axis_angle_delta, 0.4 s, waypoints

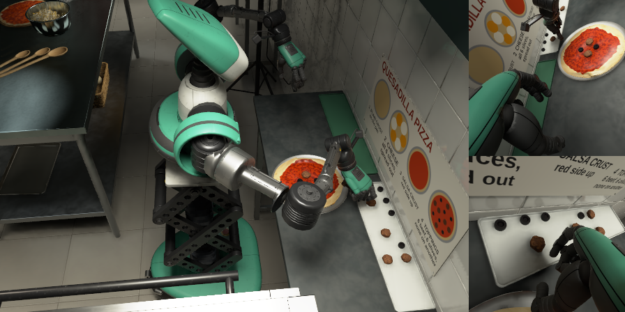R 510 -185 35, 2 8 -100, 66 -75 -5, 26, tips 16 19 106, 16 75 107, 7 44 74, -10 40 66, -21 39 60. L 330 190 236, 1 1 -100, -59 81 0, 62, tips 15 -8 124, 24 -85 125, 6 -86 125, -9 -40 66, -21 -39 59. Base. Camera 33 -1015 1162, 6 68 -73, 100 -9 -1

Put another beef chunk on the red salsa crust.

right position: 4.3 -2.1 -1.2; rotation: -0.27 0.16 -0.95 12.4; gripper: 2.6; thumb: 0.0 0.0 0.1; index: 0.0 -0.1 0.1; middle: 0.0 0.0 0.0; ring: 0.0 0.0 -0.1; little: 0.0 0.0 0.0
left position: 0.0 0.0 0.0; rotation: -0.73 0.68 -0.05 0.1; gripper: 6.2; thumb: 0.0 0.0 0.0; index: 0.0 0.0 0.0; ring: 0.0 0.0 0.0; little: 0.1 0.0 0.0
